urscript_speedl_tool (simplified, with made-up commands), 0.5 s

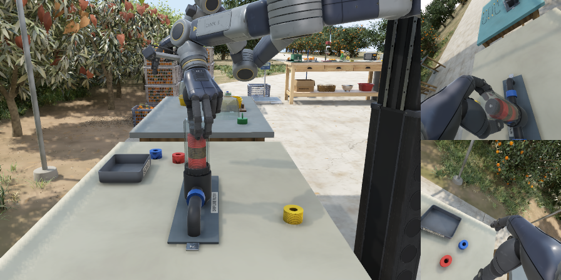R -121 74 1073, 0 100 0, -98 0 19, 96, tips 15 -12 123, 23 106 124, 6 106 125, -10 40 66, -21 39 60. L -32 183 731, 0 100 0, -32 0 95, 50, tips 16 -14 124, 23 -80 125, 4 -79 125, -10 -43 56, -22 -41 51. Base. Camera 369, 0 27 96, 100 1 0

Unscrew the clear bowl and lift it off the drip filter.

right: speedl(in_tool([0.000, 0.001, 0.000, 0.00, 0.00, 0.00]), a=5)
right: rq_move(0)
right: set_thumb([0.000, 0.000, 0.000])
right: set_index([0.000, 0.000, 0.000])
right: set_middle([0.000, 0.000, 0.000])
right: set_ring([0.000, 0.000, 0.000])
right: set_little([0.000, 0.000, 0.000])
left: speedl(in_tool([0.001, -0.002, 0.000, 0.00, 0.02, 0.10]), a=5)
left: rq_move(72)
left: set_thumb([-0.004, 0.061, 0.004])
left: set_index([0.002, -0.044, 0.002])
left: set_middle([0.000, -0.043, 0.005])
left: set_ring([0.000, 0.005, 0.008])
left: set_little([-0.001, -0.002, 0.003])
set_base([0.000, 0.000, 0.000])
